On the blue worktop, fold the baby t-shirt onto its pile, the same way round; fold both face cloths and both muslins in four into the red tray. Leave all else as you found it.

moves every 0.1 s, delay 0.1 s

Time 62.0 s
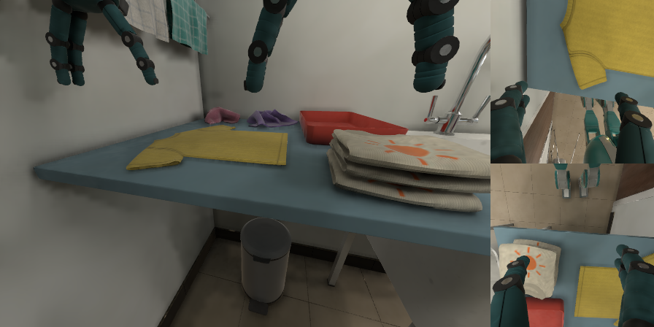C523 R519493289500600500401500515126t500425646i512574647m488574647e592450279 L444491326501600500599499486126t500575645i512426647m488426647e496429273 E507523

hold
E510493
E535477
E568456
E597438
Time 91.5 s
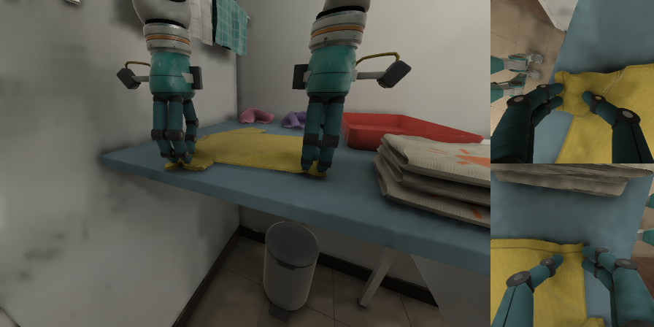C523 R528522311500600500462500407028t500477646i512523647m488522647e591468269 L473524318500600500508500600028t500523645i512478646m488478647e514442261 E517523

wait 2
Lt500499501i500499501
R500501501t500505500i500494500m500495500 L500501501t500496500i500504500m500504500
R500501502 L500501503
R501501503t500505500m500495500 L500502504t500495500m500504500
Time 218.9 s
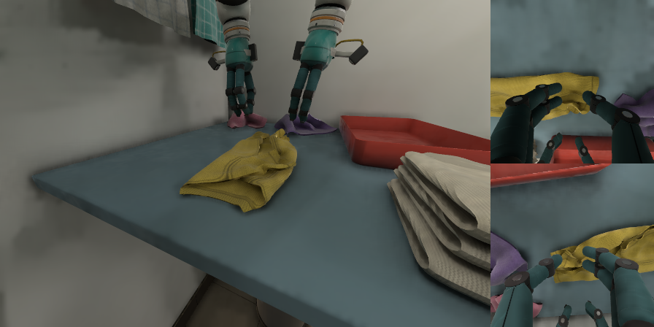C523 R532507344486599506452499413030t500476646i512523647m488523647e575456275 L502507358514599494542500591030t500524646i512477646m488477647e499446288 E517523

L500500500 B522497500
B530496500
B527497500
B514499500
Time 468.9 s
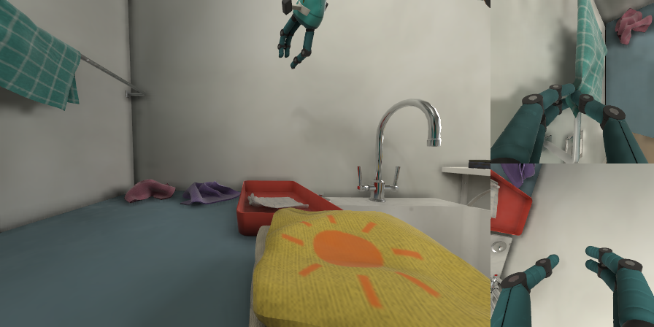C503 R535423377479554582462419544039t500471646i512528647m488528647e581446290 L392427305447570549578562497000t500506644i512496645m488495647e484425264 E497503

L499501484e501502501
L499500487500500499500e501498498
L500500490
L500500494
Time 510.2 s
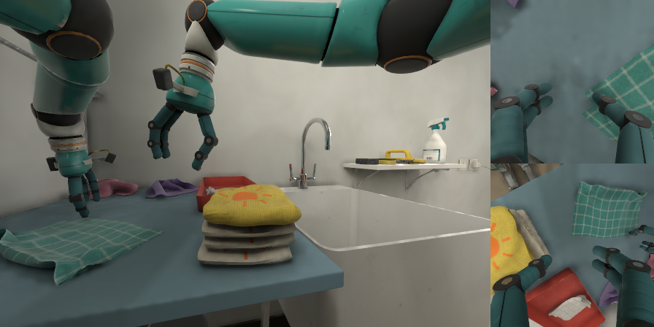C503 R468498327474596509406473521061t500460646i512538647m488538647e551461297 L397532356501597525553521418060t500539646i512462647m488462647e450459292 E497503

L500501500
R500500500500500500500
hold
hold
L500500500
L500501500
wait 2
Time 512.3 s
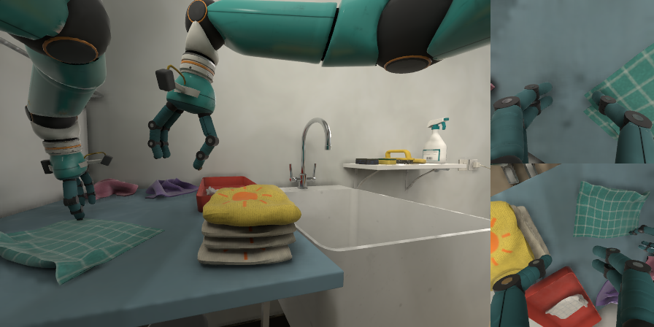C503 R468498327474596509406473519061t500460646i512538647m488538647e551461297 L393533355500597525554521418060t500539645i512462647m488462647e448461292 E497503

L493501498
L493501498
L493501498
L494501498
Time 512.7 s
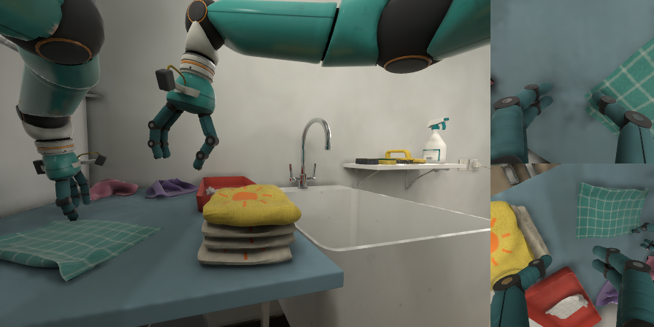C503 R468498327474596509406473519061t500460646i512538647m488538647e551461297 L391533354500597525554521418060t500539645i512462647m488462647e447461293 E497503

L495501498
L495501498
L496501499e497497500
hold
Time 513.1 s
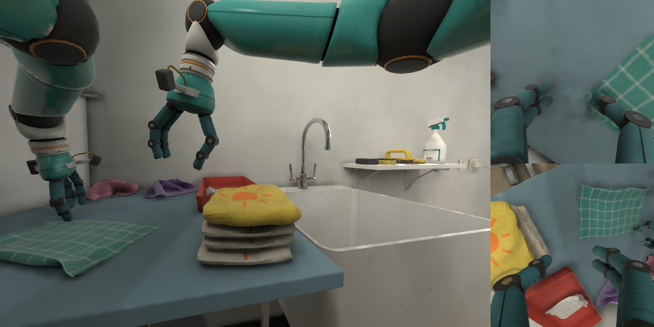C503 R468498327474596509406473519061t500460646i512538647m488538647e551461297 L389533353500597525554521418060t500539645i512462647m488462647e445461293 E497503

hold
hold
L499493500
L500485500t500501501
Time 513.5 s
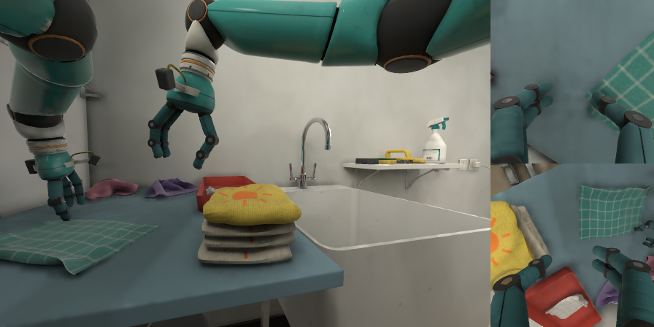C503 R468498327474596509406473519061t500460646i512538647m488538647e551460297 L388533353500597525554521418060t500539645i512462647m488462647e445460293 E497503

R500500500500498500500 L500478500500497499500
R500500500501495499500 L502476498499494498500t500499500
R500501500502492499500 L504477496499490497500t500499500
R499501500503489499500 L507480492498487496500
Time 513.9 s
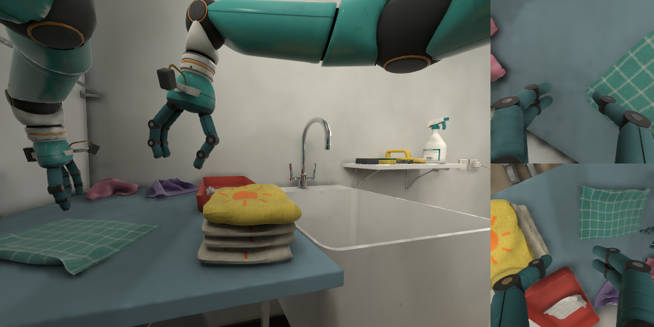C503 R468498327475596509405474514061t500460646i512538647m488538647e551460297 L389523352501597524559519422060t500539646i512462647m488462647e446455292 E497503

R499501500503488498500 L509483488498485495500e510486496
R498502500503488498500 L511484486498485495500e512485495
R498502500503488498500 L513486485498485495500e514487495
R498502501503488498500 L513487484497485495500
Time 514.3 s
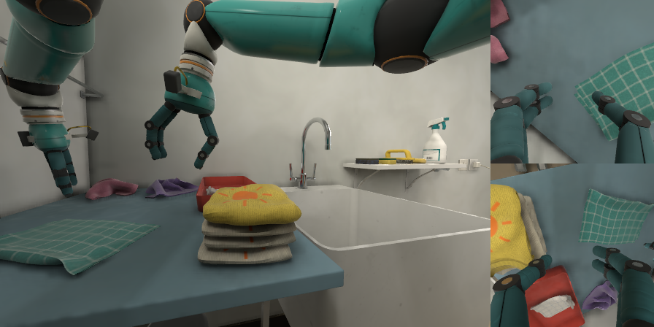C503 R467498327475596509403475498061t500460646i512538647m488538647e550461297 L392517348502597522574513434060t500539646i512462647m488462647e450450290 E497503

R498502501503488498500 L512490485497485495500
R498501501503488499500 L511490488498485496500
R498501500502488499500 L510491489498485496500
R498501500502489498500 L510491490498485496500
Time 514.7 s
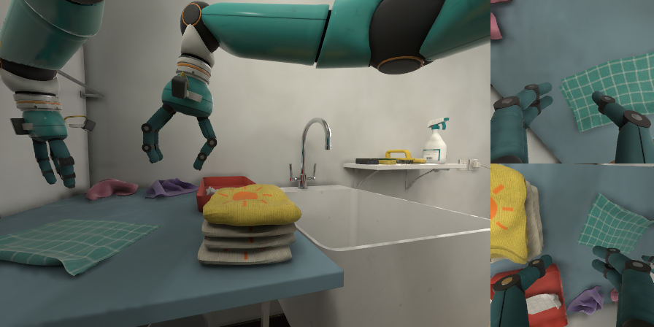C503 R466499328476597508405478477061t500460646i512538647m488538647e549461297 L398511341504598519589505455060t500539646i512462647m488462647e457446288 E497503

R498501500502489498500 L509492490498485497500
R498501500502489499500 L509492490498485497500e510492495
R499501500502489499500 L509492491498484497500
R499501500503488499500 L510493492498484497500
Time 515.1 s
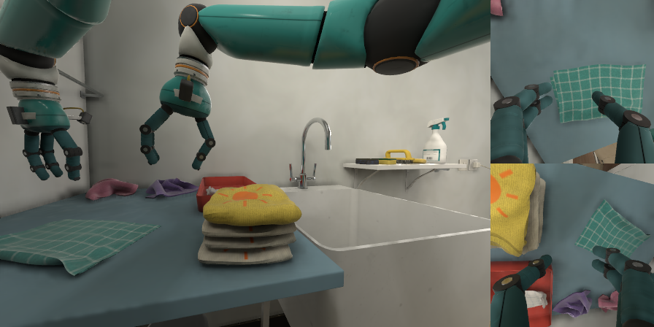C503 R466500328477597507409481463061t500460646i512538647m488538647e547461297 L401508337505598517597500474060t500539646i512462647m488462647e461443286 E497503

R498500501503488499500e497496499 L509493491498485497500
R498501501502489498500 L509494491498485496500
R498500500502489498500 L508494492498485496500
R498502500502489498500 L508496493498485497500
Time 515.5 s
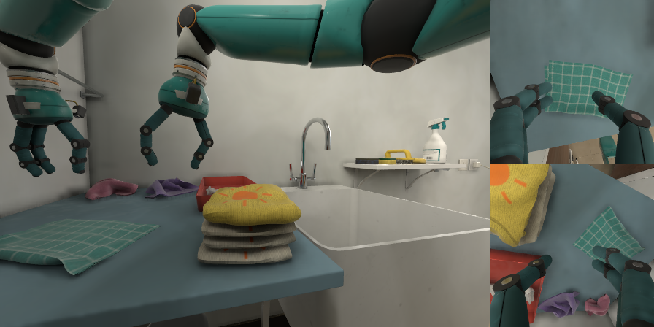C503 R465500328477597507417484447061t500460646i512538647m488538647e546460297 L405505333506599516600495497060t500539646i512462647m488462647e465442284 E497503

R498501501502489499500 L509496493498484497500
R498501500502489499500 L509497493498485497500
R499501500502491499500 L506499494498488497500
R499500500502493499500 L504500496499492498500
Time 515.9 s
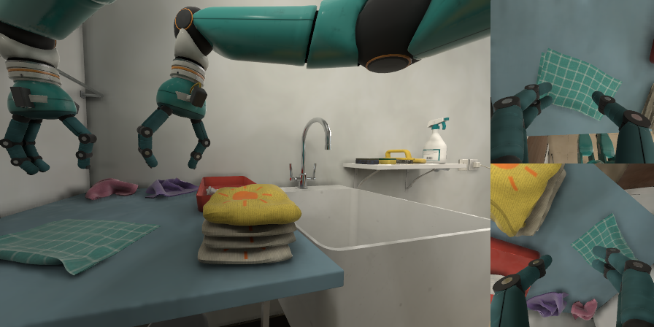C503 R464500328478597506428488432061t500460646i512538647m488538647e544461296 L409503329507599514597490523060t500539646i512462647m488462647e469442283 E497503

R499500500 L502500499500496499500
R499500500500499500500
R500500500
L500500500
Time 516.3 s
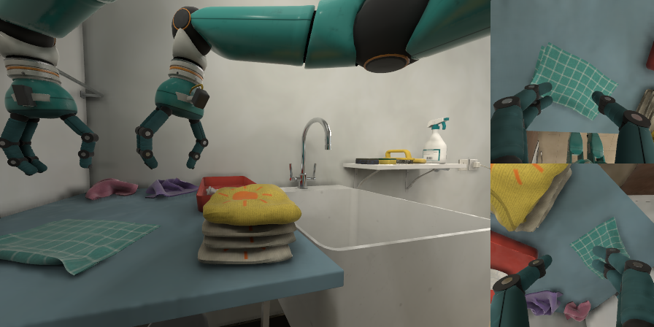C503 R464500328479598506431489428061t500460646i512538647m488538647e544461296 L410503329507599514595489528060t500539646i512462647m488462647e470442282 E497503

L500500500500499500500
R502500503500497500500 L503500501499497499500
R503501506501493499500 L506500502499495499500e502497498
R505501508502488498500 L509500503499491499500
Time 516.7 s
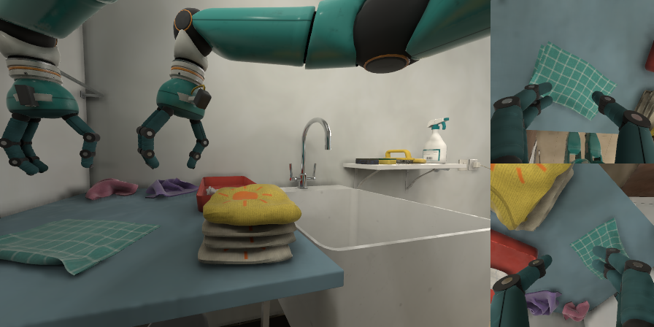C503 R464500329479598505434490426061t500460646i512538647m488538647e544461296 L411503329508599513594488531060t500539646i512462647m488462647e470442283 E497503

R506501510502485498500 L512499504500488498500
R507502511502483498500 L514500504500488497500
R507501511502483497500 L515499504499487497500
R507501511502483497500 L516499505499486497500
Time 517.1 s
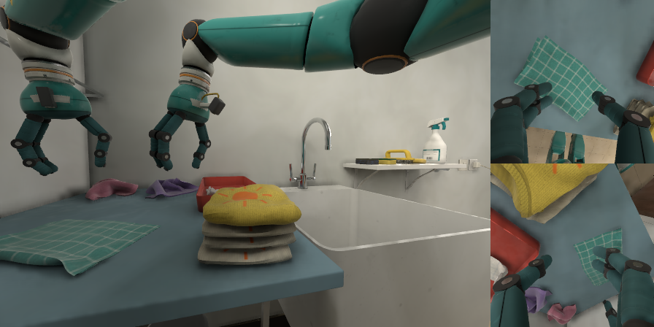C503 R467501333481598503455494411061t500460646i512538647m488538647e543461296 L417503330509599514586486549060t500539646i512462647m488462647e474443281 E497503

R507501510502484498500 L517499505499485497500
R507501510502484499500 L518500504498484497500
R508501510502483499500 L519500504498483497500
R508501509502485499500 L518500503498484497500
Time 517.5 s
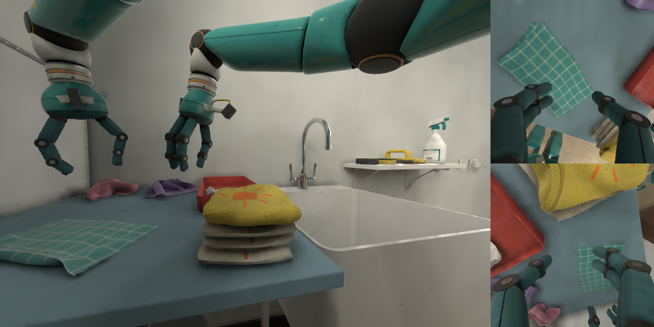C503 R471502338482598501479497402061t500460646i512538647m488538647e542461296 L425503332510599513571484569060t500539646i512462647m488462647e478445279 E497503

R507501508502487499500 L517500503498484497500e509500495
R506501507502488499500 L518500503498484497500e510500494
R506501507501488499500 L518500502498483497500e509501495
R505500506501488499500 L518499502498483497500
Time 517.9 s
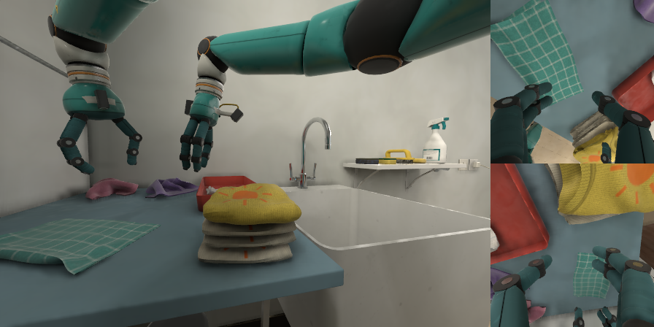C503 R474502341483599500498500400061t500460646i512538647m488538647e541461296 L433502333510599513551484584060t500539646i512462647m488462647e483445277 E497503

R505501505501489499500 L518501502498484497500
R505501505501491499500 L518501502498484497500
R505500505501492500500 L517500501498483497500
R504500504501492500500 L517500501498483498500
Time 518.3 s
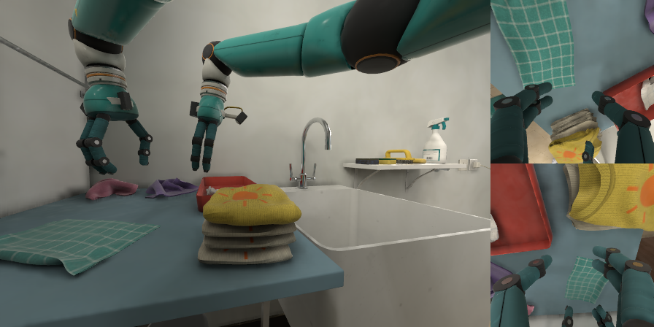C503 R476502343484599499511501401061t500460646i512538647m488538647e541461296 L439503334511599512531485594060t500539646i512462647m488462647e486447275 E497503

R504501504501492499500 L517500501498484498500
R504501504500492499500 L518501500498484497500
R504500504500492500500 L517501500497483497500e508499493
R504500503501492500500 L516501500497483498500e507499494
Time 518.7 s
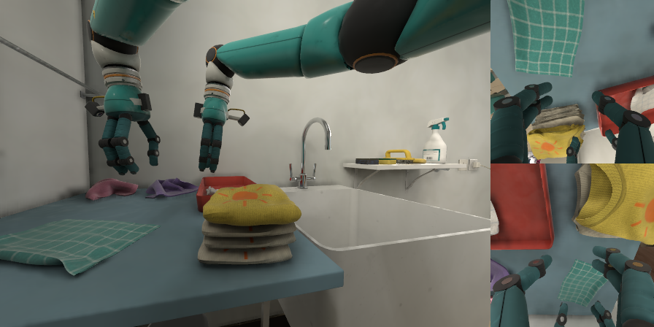C503 R478503344485599498523501403061t500460646i512538647m488538647e540461296 L447503334512599511506488599060t500539646i512462647m488462647e490449273 E497503

R504500503501493500500 L517501500498484498500
R504501503500494500500 L517502498497484498500
R503499504500494500500 L516500499497483498500
R503500503501493500500 L516501499497483498500
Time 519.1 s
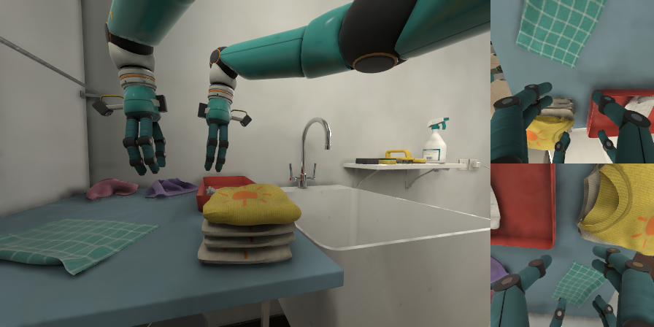C503 R479503346485599497534502406061t500460646i512538647m488538647e539461295 L455503333512599510478493597060t500539646i512462647m488462647e494450269 E497503

R503500503501494500500 L516502498498484498500
R503500502500495500500 L514501498498487498500
R502500501500496500500 L510501499499491499500
L504501500499496499500
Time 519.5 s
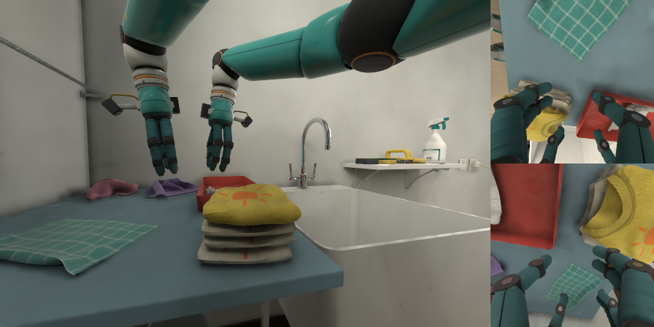C503 R480503347485599496541503409061t500460646i512538647m488538647e539461295 L460504332512599509460497592060t500539646i512462647m488462647e497451267 E497503

hold
L499500500500500500500
hold
B500500501
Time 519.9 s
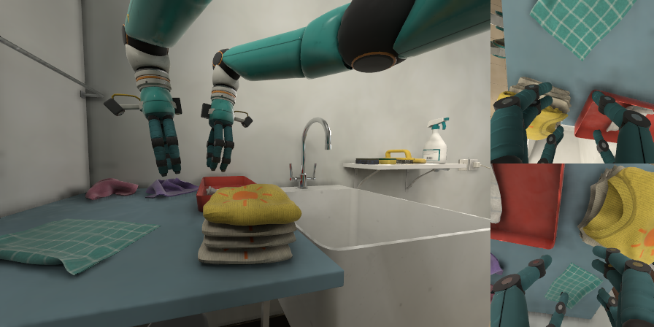C503 R481503347485599496542503409061t500460646i512538647m488538647e539461295 L461504332512599509458497591060t500539646i512462647m488462647e497451267 E497503

B501497506
B504492515
B507487526
L502501501 B510482537
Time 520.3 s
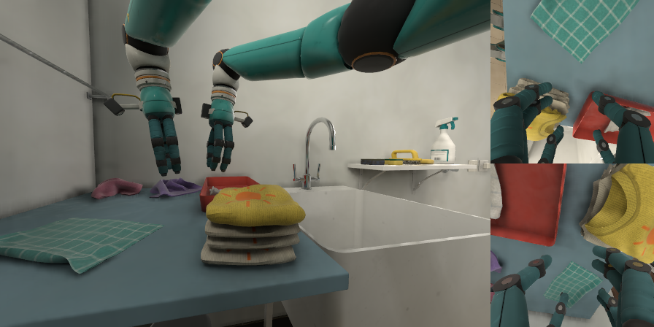C503 R481502347485599496542503409061t500460646i512538647m488538647e540461295 L461504332512599509458497591060t500539646i512462647m488462647e498451267 E497503

B512478547
B515474555
B517471562
B518468568
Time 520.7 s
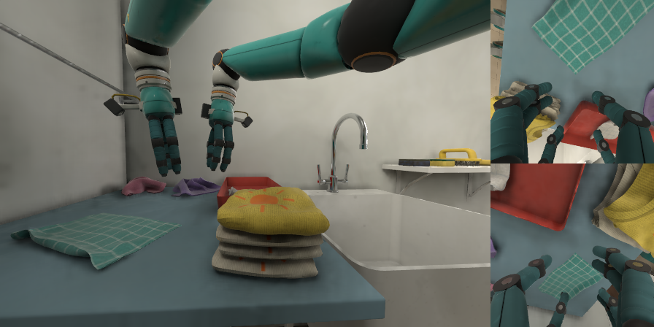C503 R481502347485599496542503409061t500460646i512538647m488538647e540461294 L461504332512599509458497591060t500539646i512462647m488462647e498452266 E497503

B519467571
B521465575
B521465575
B520466574
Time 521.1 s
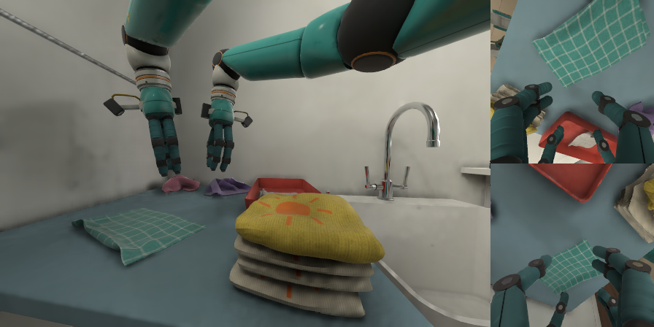C503 R481502347485599496542503409061t500460646i512538647m488538647e540461293 L461504332512599509458497591060t500539646i512462647m488462647e497451266 E497503

B520467572
R499500500 B519468568
B517471562
B514474554
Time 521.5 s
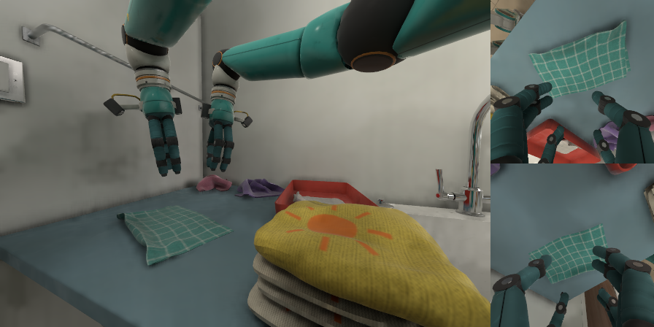C503 R481503347485599496542503409061t500460646i512538647m488538647e539461295 L461504332512599509458497591060t500539646i512462647m488462647e497451267 E497503

B512478546
B510483537
B507488526
B504493515
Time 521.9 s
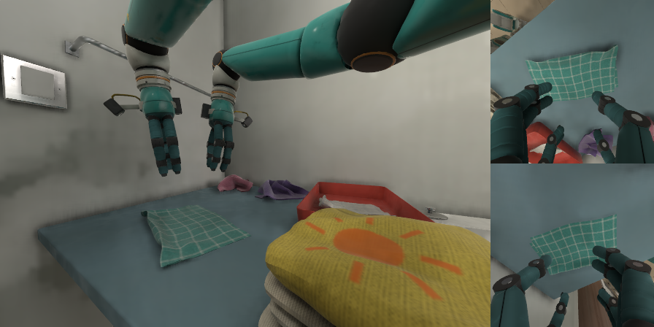C503 R481503347485599496542503409061t500460646i512538647m488538647e539461295 L461504332512599509458497591060t500539646i512462647m488462647e497451267 E497503

hold
hold
hold
hold
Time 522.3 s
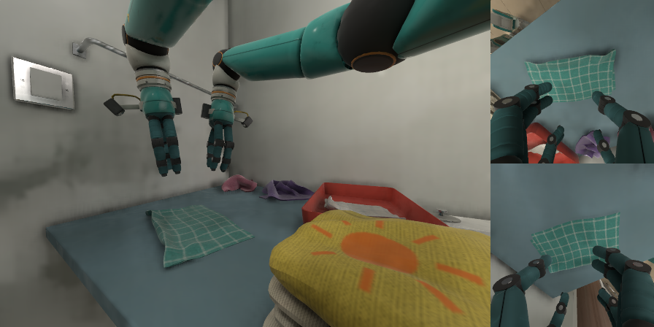C503 R481503347485599496542503409061t500460646i512538647m488538647e539461296 L461504332512599509458497591060t500539646i512462647m488462647e498451267 E497503

hold
R499506500 L500506500
R498512499499500500500 L499512500499500500500
R497520499498500499500 L498520500498500499500
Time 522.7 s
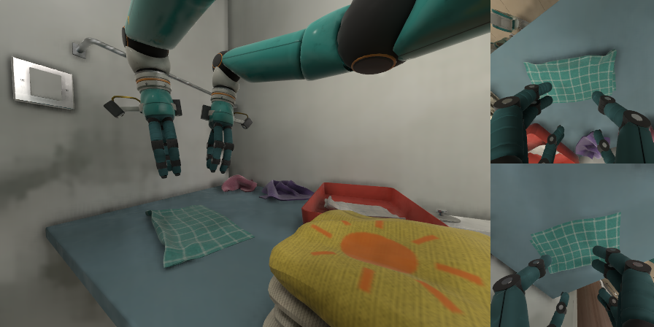C503 R480504347485599496542503409061t500460646i512538647m488538647e539462296 L461506332512599509458497591060t500539646i512462647m488462647e498452267 E497503

R497525499 L498525501
R497528499498500499500 L498528501498500499500
R498528499498499499500 L499527501498500499500
R499527499498499499500 L500527501498500499500e497510505
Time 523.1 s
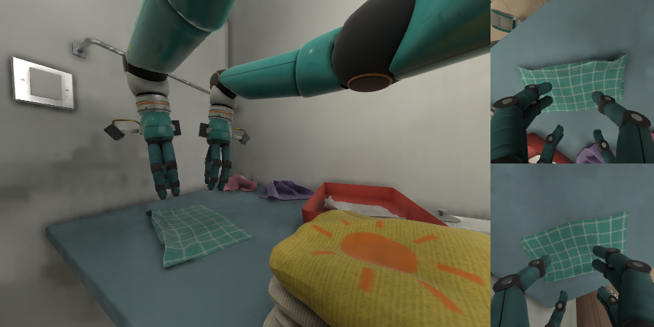C503 R479515346486599493542499409061t500460646i512538647m488538647e538467296 L460517332514599506458501591060t500539646i512462647m488462647e497457269 E497503

R499527500 L500527500e498509504
R500527500499500499500 L499527500499500499500e498509503
R500527500499500499500 L500527500
R500521500 L500521501499500500500
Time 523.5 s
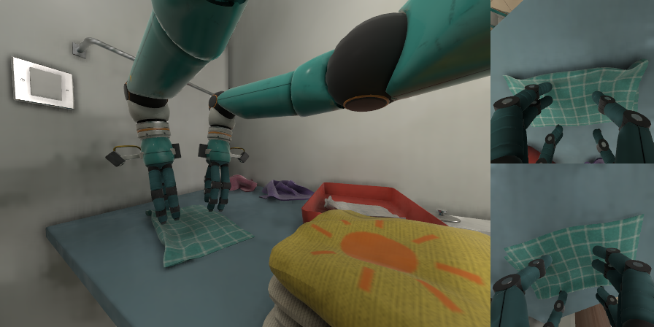C503 R479527346488599491543497410061t500460646i512538647m488538647e536474295 L460529332515599504458503591060t500539646i512462647m488462647e496461271 E497503

R500517500499500500500 L500517500
R500508501 L500508500
hold
hold
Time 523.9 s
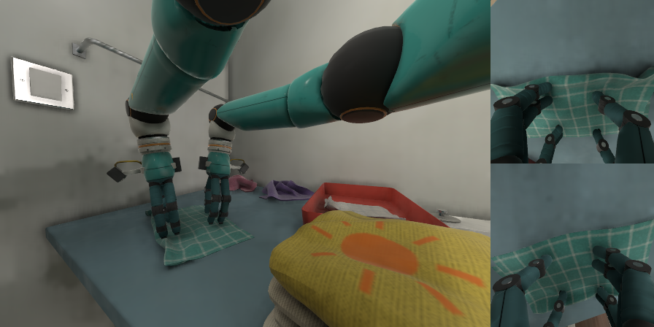C503 R479533346488599490543496410061t500460646i512538647m488538647e534477294 L460535332515599503458504591060t500539646i512462647m488462647e495465272 E497503

hold
R500501500 L500501500
hold
R500501500 L500501500
hold
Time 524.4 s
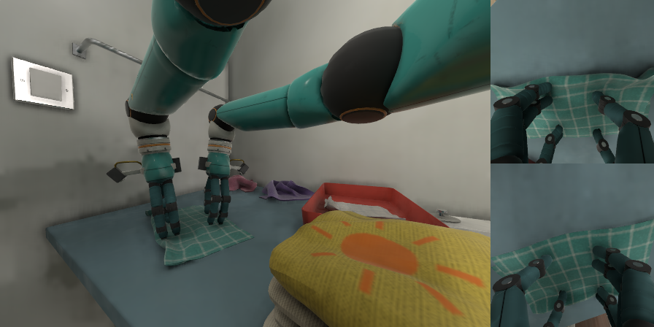C503 R479533346488599490543496410061t500460646i512538647m488538647e534477294 L460535332515599503458504591060t500539646i512462647m488462647e495465272 E497503

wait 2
R500501500 L500502500
R500502500
hold
Lt500501500
Rt500501500 Lt500501499
hold
Rt500504500i500496500m500496500 Lt500496500i500504500m500504500
Rt500505500i500495500m500495500 Lt500495500i500505500m500505500
R500502500t500505500 Lm500505500
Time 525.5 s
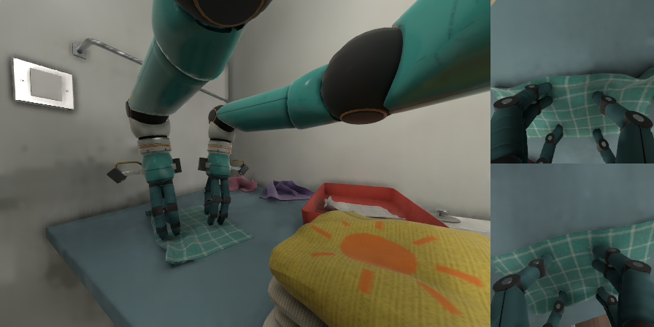C503 R479534346488599490543496410060t500461646i512538647m488537647e534477295 L460535332515599503458504591060t500539645i512462647m488463647e495465272 E497503

Rt500505500i500495500m500495500 Lt500495500i500505500m500505500
Rt500505500i500495500m500495500 Lt500495500i500505500m500505500
Rt500505500i500495500m500495500 Lt500495500i500505500m500505500
Rt500506500i500495500m500495500 Lt500495500i500505500m500506500
